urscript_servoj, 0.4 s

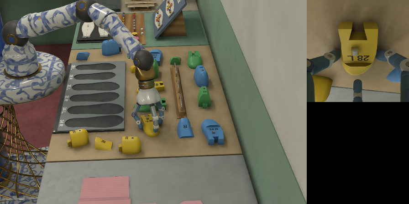R joints 6 65 -47 66 37 50 -34, 605 -357 23, 9 -30 -95, 96 -21 16, 70, tips 0 -43 147, 38 22 146, -38 21 146. Torso joints 487. Base. Camera 581 -1761 1078, 2 83 -56, 100 -3 -2
servoj([0.0970, 1.1317, -0.8120, 1.1548, 0.6534, 0.8670, -0.5910])
rq_move(129)
set_thumb([0.000, -0.043, 0.147])
set_index([0.038, 0.022, 0.146])
set_middle([-0.038, 0.021, 0.146])
set_torso([0.487])
set_base([0.000, 0.000, 0.0000])

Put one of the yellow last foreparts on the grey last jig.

servoj([0.0937, 1.1292, -0.8115, 1.1594, 0.6533, 0.8650, -0.5909])
rq_move(188)
set_thumb([0.000, -0.028, 0.144])
set_index([0.020, 0.011, 0.142])
set_middle([-0.020, 0.012, 0.142])
set_base([0.000, 0.000, -0.0005])
